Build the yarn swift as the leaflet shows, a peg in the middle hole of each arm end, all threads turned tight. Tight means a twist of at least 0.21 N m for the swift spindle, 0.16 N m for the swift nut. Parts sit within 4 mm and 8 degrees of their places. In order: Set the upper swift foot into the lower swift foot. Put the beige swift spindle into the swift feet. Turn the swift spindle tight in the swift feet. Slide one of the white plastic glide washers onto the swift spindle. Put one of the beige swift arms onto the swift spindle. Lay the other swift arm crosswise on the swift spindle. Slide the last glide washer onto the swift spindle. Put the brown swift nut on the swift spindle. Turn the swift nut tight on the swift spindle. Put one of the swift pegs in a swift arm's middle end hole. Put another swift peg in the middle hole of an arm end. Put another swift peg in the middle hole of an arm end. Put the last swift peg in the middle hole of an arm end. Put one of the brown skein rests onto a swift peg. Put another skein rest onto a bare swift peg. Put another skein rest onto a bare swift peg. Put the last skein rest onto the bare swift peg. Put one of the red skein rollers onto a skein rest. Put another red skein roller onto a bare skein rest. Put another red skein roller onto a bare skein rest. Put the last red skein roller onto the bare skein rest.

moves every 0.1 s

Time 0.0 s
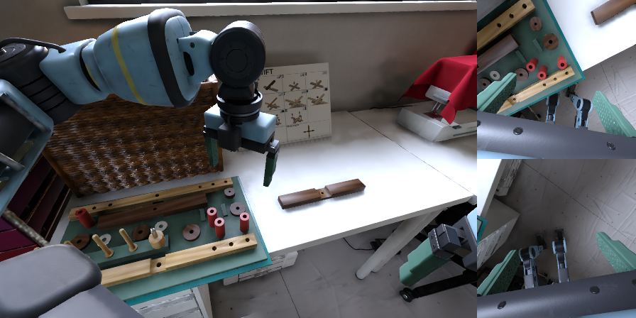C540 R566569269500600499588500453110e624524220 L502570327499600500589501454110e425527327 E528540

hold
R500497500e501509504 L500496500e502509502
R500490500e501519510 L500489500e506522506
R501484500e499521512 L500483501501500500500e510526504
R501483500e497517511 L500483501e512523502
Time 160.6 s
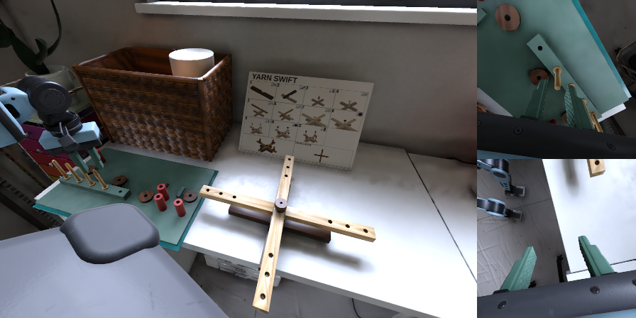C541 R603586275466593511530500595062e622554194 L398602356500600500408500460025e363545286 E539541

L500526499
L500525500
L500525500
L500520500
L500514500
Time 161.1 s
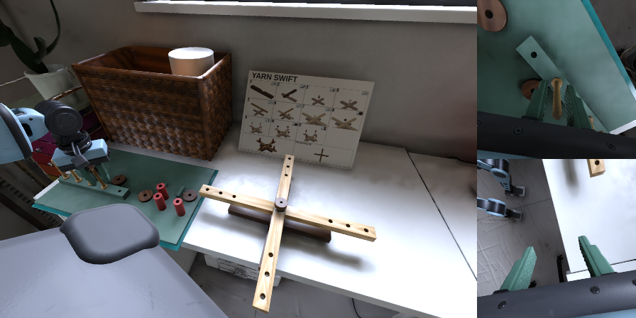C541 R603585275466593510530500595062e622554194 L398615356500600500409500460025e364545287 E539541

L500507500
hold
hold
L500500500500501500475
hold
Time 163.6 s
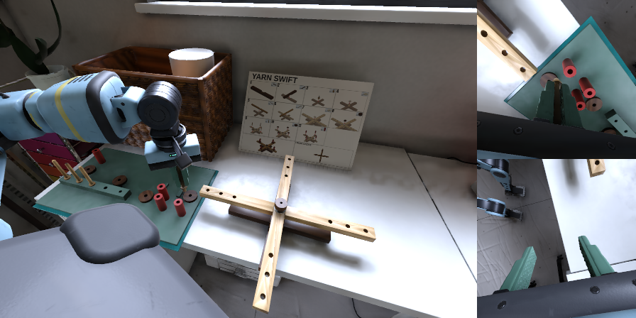C541 R603586275466593510530500595062e622554194 L468598340500600500404500471009e392544326 E539541

L551496489499502500500e548496531
L551496489499503500500e548494527
L551496489e551496523
Re500499500 L552496488500502499500e552497519
L551496489500503499500e553497514
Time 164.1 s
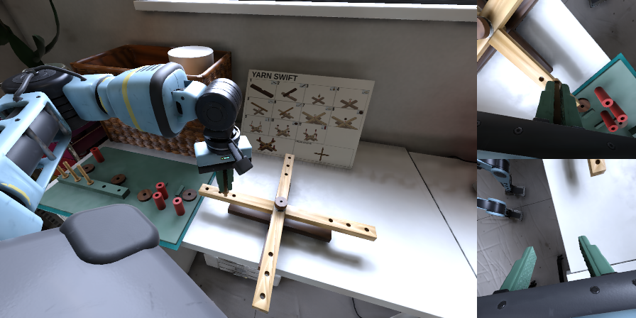C541 R603585275466593510530501595062e622554194 L497594333499600500403499474009e419541340 E539541

L551496489500503499500e554496510
L551498488500502500500e554496507
L551497489500502500500
L551497489500502499500
L551500488500503499500
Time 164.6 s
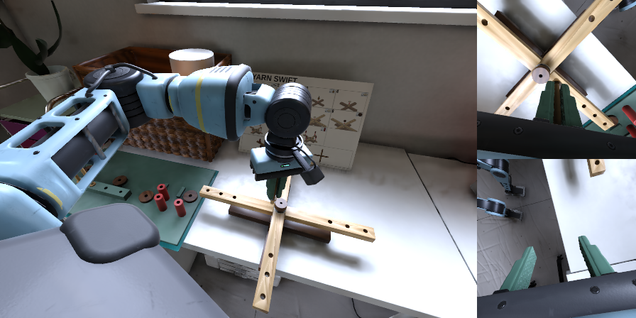C541 R603586275466593510530500595062e622554194 L525594327499600499402499479009e449541343 E539541

L551503489
L551506489501502499500e550501489
L551508489500503499500e548501486
L551508489500503500500
L550507490
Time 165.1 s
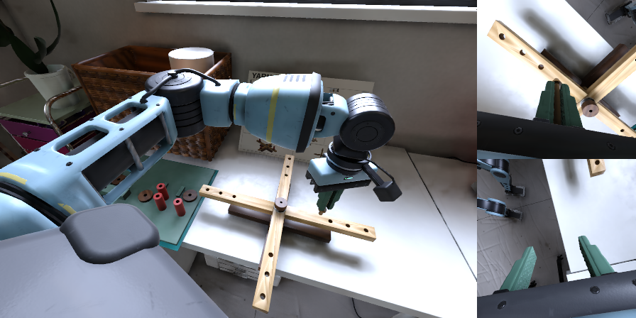C541 R603585275466593510530500595062e622554194 L553596320499600499401499484009e477542336 E539541

L544507491501501499500
L535506493
L519503496500501499500
L506501499
hold
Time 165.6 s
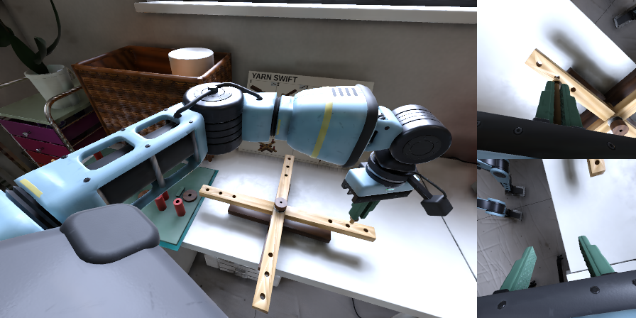C541 R603585275466593510530500595062e622554194 L568598316500600500401500485009e491544328 E539541

hold
L499506501
L498511501
L498510501
L500507500
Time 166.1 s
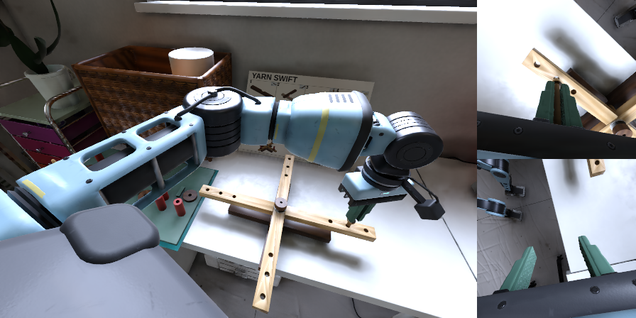C541 R603585275466593510530500595062e622554194 L568602317500600500401500485009e491546328 E539541

L500507500
L500507500e500500500
hold
hold
hold
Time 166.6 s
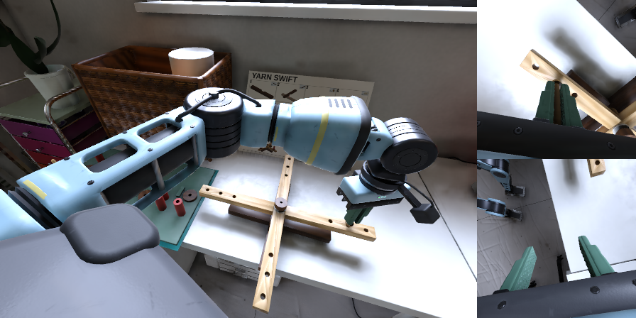C541 R603585275466593510530500595062e622554194 L568604317500600500401500485009e491546328 E539541

L500503500
L500505500
L500507500
L500506500
hold
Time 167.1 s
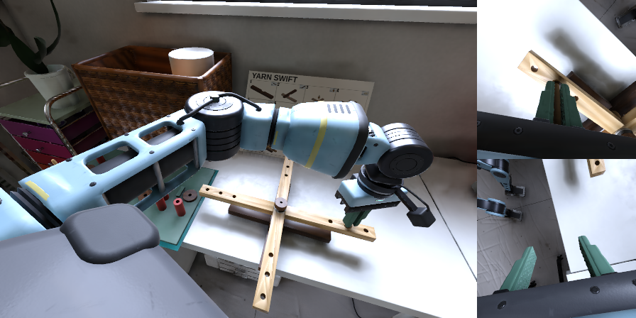C541 R603585275466593510530500595062e622554194 L568607317500600500401500485009e491548328 E539541

hold
L500500500
hold
L500500500500500500517
hold
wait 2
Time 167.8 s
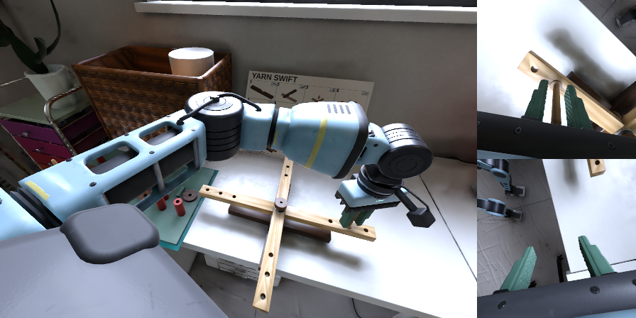C541 R603585275466593510530500595062e622554194 L568607317500600500401500485026e491548328 E539541

L500498500
L500485500
L500470500
L499460501
L495459502e496478502
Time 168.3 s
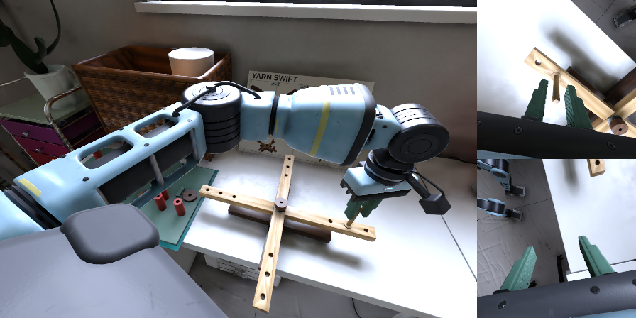C541 R603585275466593510530500595062e622554194 L568596317500600500401500485026e490542328 E539541

L478470505500498500500e479480512
L459484509500497500500
L449493512500497500500
L447497512500497500500
L447498512500497501500
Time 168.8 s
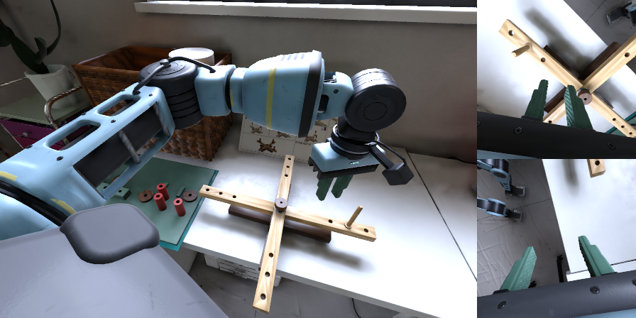C541 R603585275466593511530500595062e622554194 L547586322501600500402501481026e471537338 E539541

L446499512499496501500e447500514
L446499512499496501500e447498510
L445499512500497501500
L446499512500497501500
L446500512500496501500
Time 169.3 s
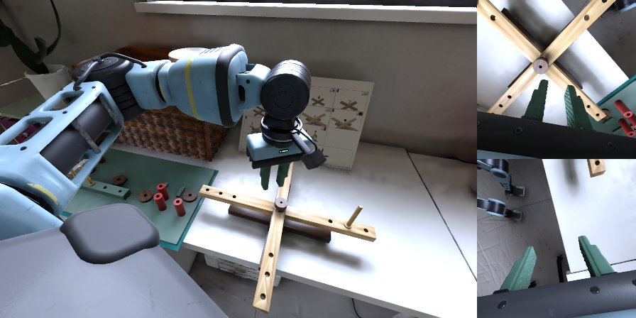C541 R603585275466593511530500595062e622554194 L518585329500600500403500475026e441538343 E539541

L446500512500496500500
L447500512500497500500e446501490
L447501512499497501500
L447501512499497501500
L447502512500497501500
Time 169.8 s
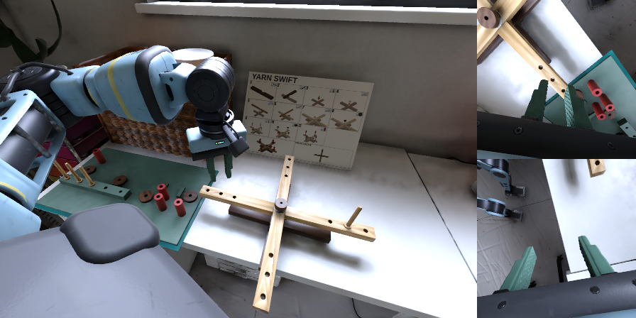C541 R603586275466593511530500595062e622554194 L488586335500600500405500468026e411540337 E539541

L448502512501496501500
L448503512500496501500
L448503512500497500500
L448504513500497500500
L448504512500497501500
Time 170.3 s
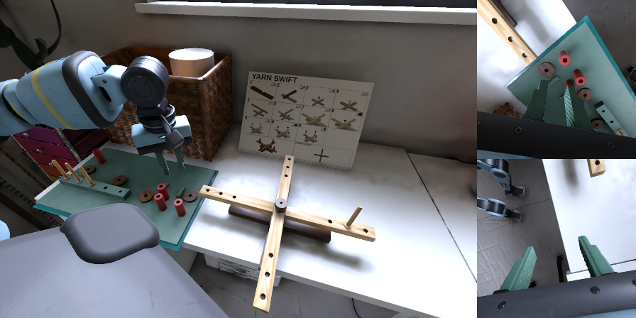C541 R603586275466593511530500595062e622554194 L459588342501600500407501462026e385543320 E539541

L448504512500496501500e468506465
L448505513500496501500e471507465
L447505513500497500500e475506465
L447506512501497500500e479505466
L448507512501496501500e483504469
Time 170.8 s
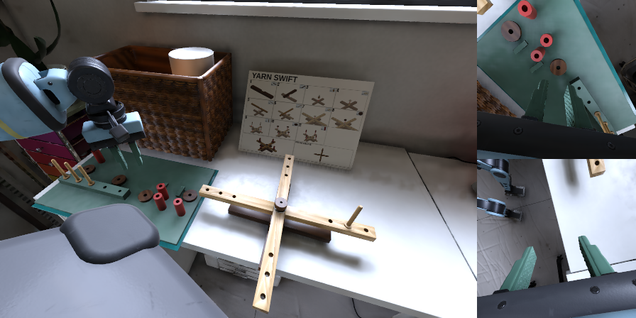C541 R603585275466593511530500595062e622554194 L430590349501600500410500456026e370546300 E539541

L448507513500496501500e487503474
L448507513500497501500e489503476
L448507512500497501500e492502480
L448507512500497500500e493502482
L449507512501497500500e495502486
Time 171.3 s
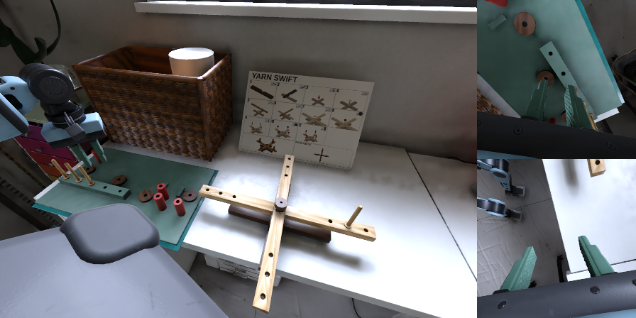C541 R603586275466593510530500595062e622554194 L401594356500600499413500451026e364548288 E539541

L455507511501497501500
L464506509
L481503505
hold
L500500500
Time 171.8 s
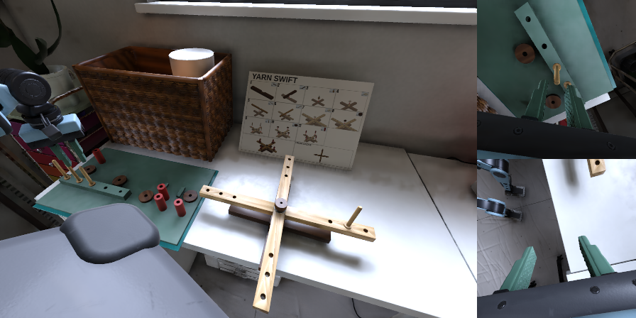C541 R603586275466593510530500595062e622554194 L386597360500600500414500449026e363548285 E539541

hold
L500501500
L501510500
L502520499
L501525498
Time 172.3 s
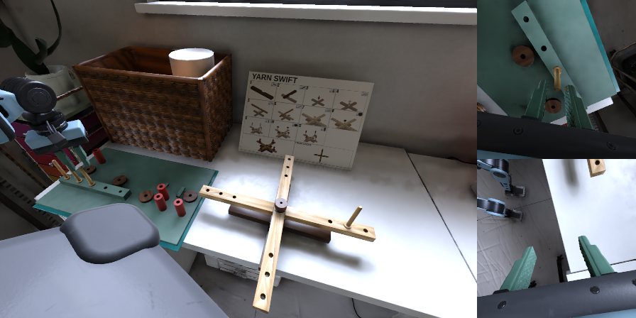C541 R603586275466593510530500595062e622554194 L386603359500600500414500448026e363548285 E539541

L500526499e500504500
L500526500e500505500
L500525500e501503503
L500520500e500502501
L500514500
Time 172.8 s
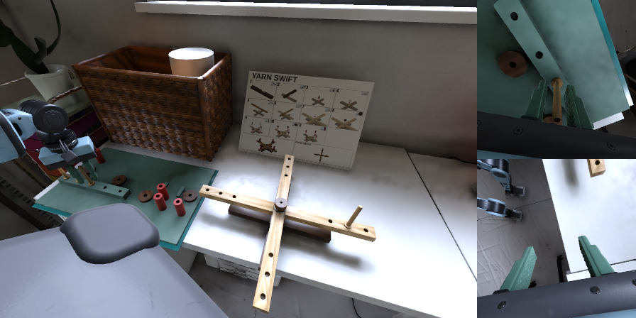C541 R603585275466593511530500595062e622554194 L386616359499600500414500448026e363549285 E539541

L500507500
hold
hold
hold
L500500500500500500475
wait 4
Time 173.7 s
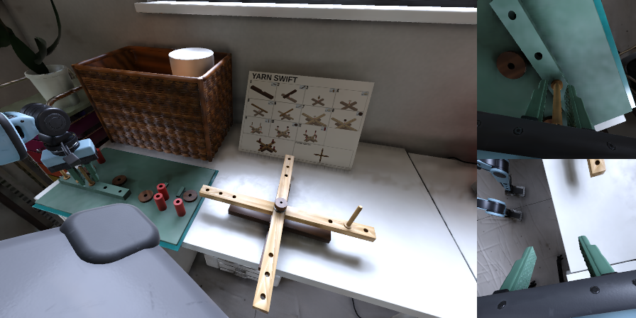C541 R603586275466593510530500595062e622554194 L386617359499600500414500448022e363549285 E539541

hold
hold
hold
L500494500
L500484500
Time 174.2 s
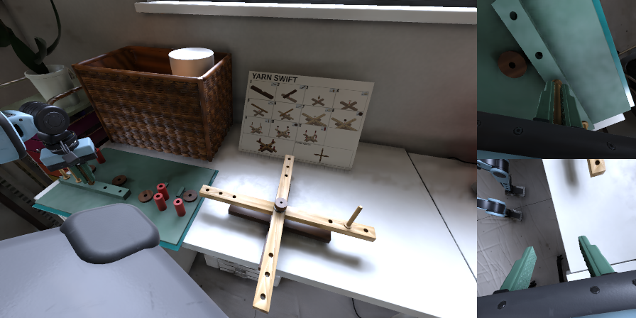C541 R603586275466593510530500595062e622554194 L386615359499600500414500448009e363549285 E539541

L505477500
L514474501500498500500
L528477502499496500500
L543485503499494499500e506501518
L551491503500492499500e509502523
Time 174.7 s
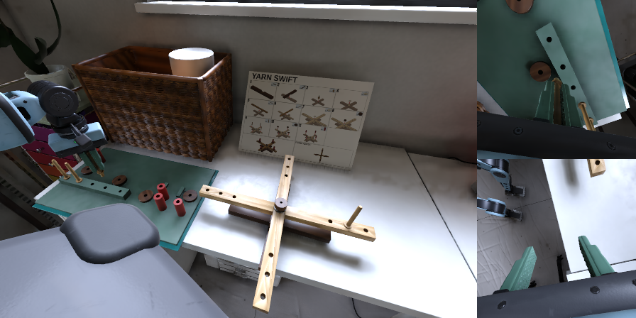C541 R603586275466593510530500595062e622554194 L401604360500600500418500442009e365548289 E539541

L554493503500492500500e512499527
L555493503500492500500e514497530
L554493503500492499500e517497532
L554493504500492499500e520497533
L554493504500492500500
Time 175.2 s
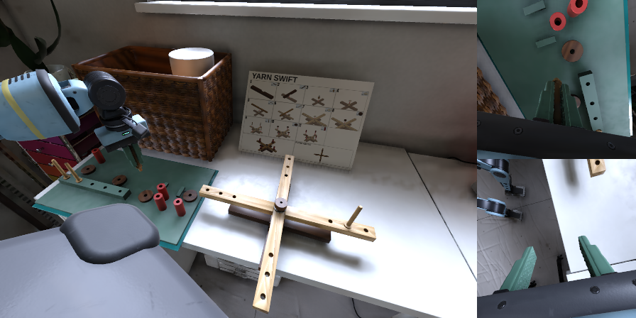C541 R603585275466593510530500595062e622554194 L430599362500600500428500430009e373546306 E539541

L554494503500492500500
L554495503500492499500
L554495503500492499500
L554496503499492500500
L554497503499492500500
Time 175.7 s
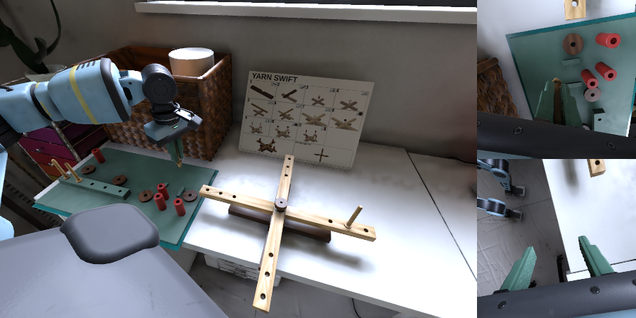C541 R603585275466593510530500595062e622554194 L460597363499600499440499420009e390544325 E539541

L554498504500492499500e539493528
L554498504501492499500
R500500500 L554498504501492500500
L554501503500492500500
L554501504500492499500
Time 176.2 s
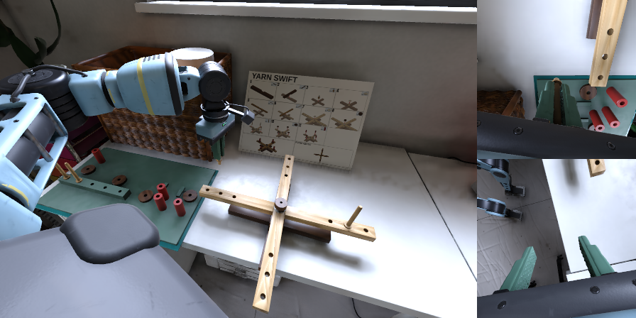C541 R603586275466593510530500595062e622554194 L490596365499600500453499412009e414541338 E539541

L554501504500492499500
L554502503500492500500e551497510
L554503503500492500500e554498507
L554503504501492500500e554499503
L554504504501492499500
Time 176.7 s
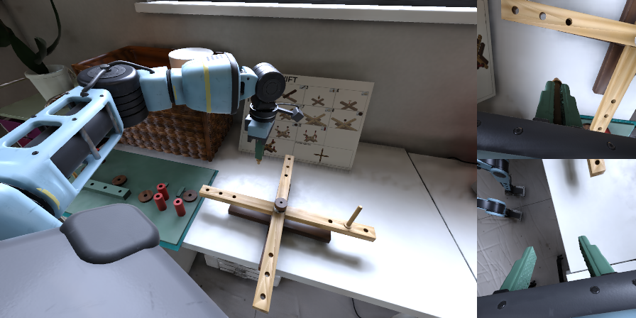C541 R603586275466593510530500595062e622554194 L520597367499600500467499406009e444541343 E539541

L555503504501492499500
L550504504500493500500
L542504503500496500500
L528502503501498499500
L512501502
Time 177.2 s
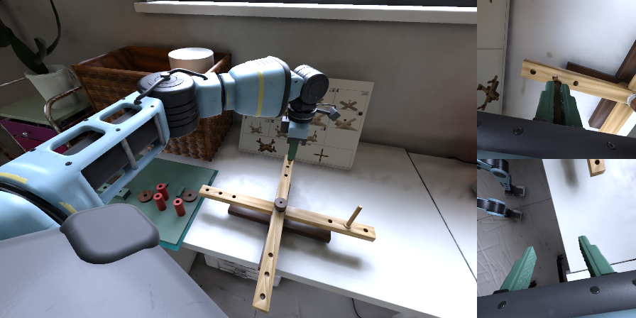C541 R603586275466593510530500595062e621554194 L542599368500600500476500403009e470543339 E539541

hold
hold
hold
hold
L498505501
L496509501
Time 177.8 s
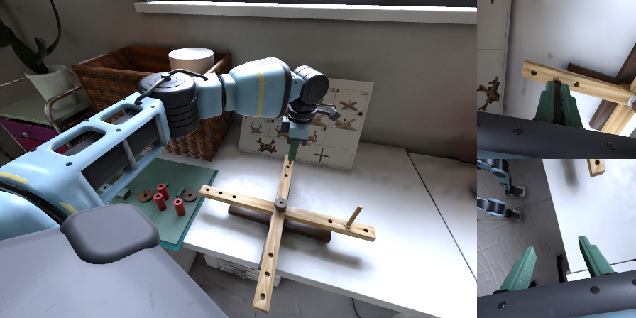C541 R603585275466593511530500595062e622554194 L542600369500600500476500403009e470543339 E539541

L497509501
L499507500
L500506500
L500506500
L500504500
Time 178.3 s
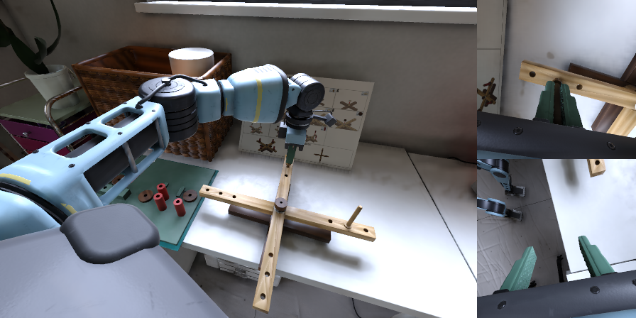C541 R603585275466593510530500595062e622554194 L541604369500600500476500403009e469546339 E539541

hold
hold
L500503500
L500505500
L500506500
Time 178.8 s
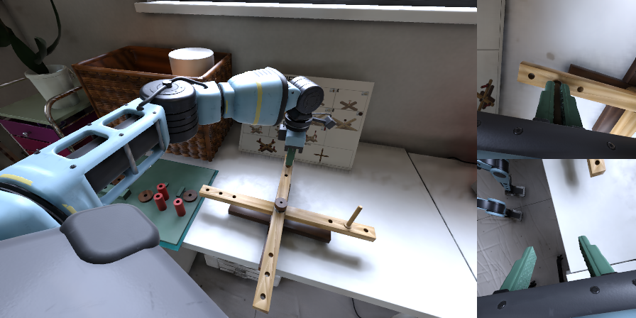C541 R603585275466593510530500595062e622554194 L541606369500600500476500403009e469546339 E539541

L500506500
L500504500
hold
hold
L500500500500500500516
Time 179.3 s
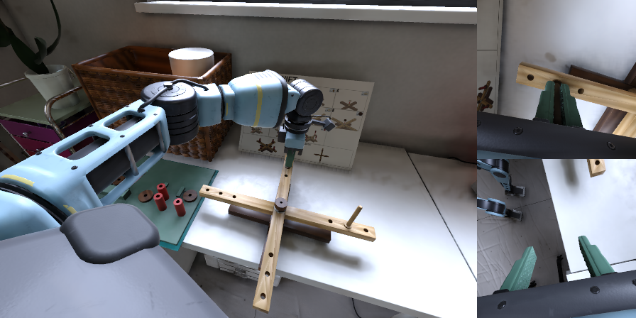C541 R603585275466593511530500595062e622554194 L541607369500600500476500403009e469547339 E539541

hold
hold
hold
L500492500e500492500
L500478500
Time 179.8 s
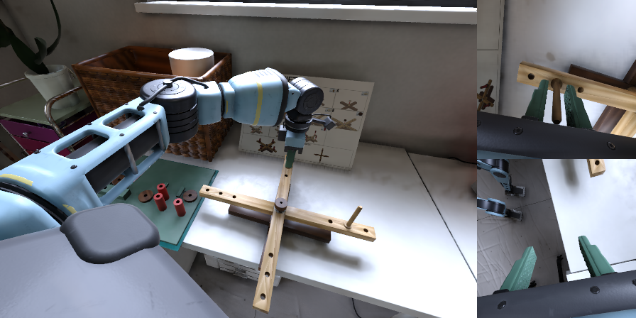C541 R603586275466593511530500595062e622554194 L541605369500600500476500403025e470546339 E539541

L500465500
L499460500
L489464500
L471476499
L456487498e452490510
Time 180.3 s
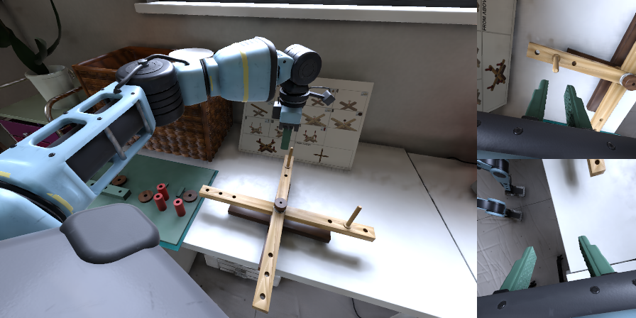C541 R603586275466593511530500595062e622554194 L533588369500600500476500403025e462538341 E539541

L449494498
L448497498
L448498497
L447498497
L447498498
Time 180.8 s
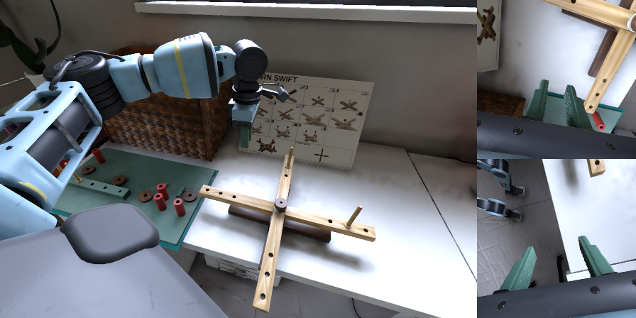C541 R603586275466593511530500595062e622554194 L504586367500600500476500403025e433537342 E539541

L447498498
L447499498e452501488
L447500498e454502486
L448501498e456505482
L448501498500500501500e458506479
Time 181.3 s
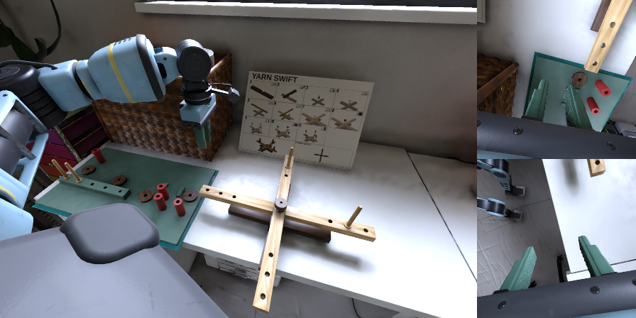C541 R603586275466593510530500595062e622554194 L475586367500600500476500403025e407539335 E539541

L448500498e460506478
L447502497e461507475
L448502497
L448503498
L448504498
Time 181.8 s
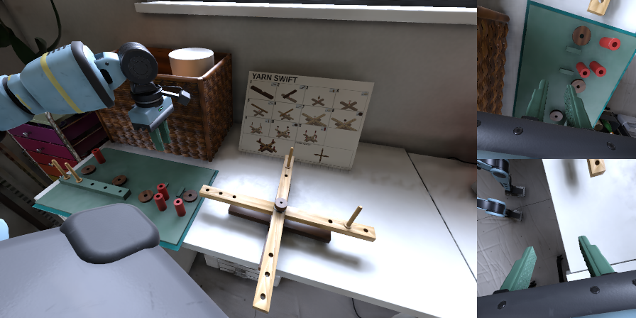C541 R603586275466593511530500595062e622554194 L446587365500600500476500403025e386543321 E539541

L448505498
L448505498
L448505498e478508471
Re500501501 L448506499e481510471
L448506499e483509472
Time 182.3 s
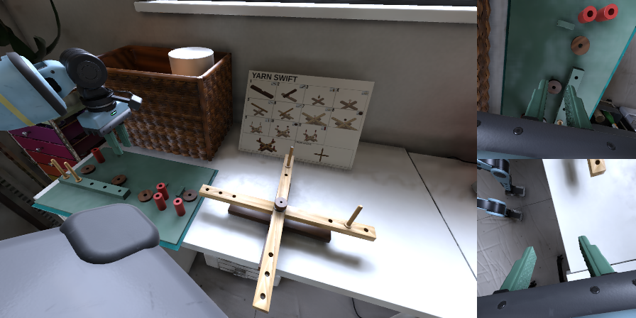C541 R603585275466593510530500595062e622554194 L417590364501600500476500403025e372547304 E539541

L449507498e485506473
L448508498500500501500e487505474
L448508498e490505478
L448508498
L448508499
